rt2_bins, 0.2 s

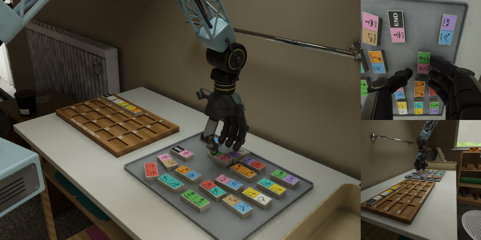R 708 -227 832, 3 -1 -100, 96 -29 3, 39, tips 0 -32 175, 30 31 178, 0 30 178, -30 31 178. Camera -145 -607 1365, 76 47 -44, 53 -85 1

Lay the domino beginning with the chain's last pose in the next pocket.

0 118 92 122 128 129 127 189 128 128 128 128 128 128 128 128 128 128 128 128
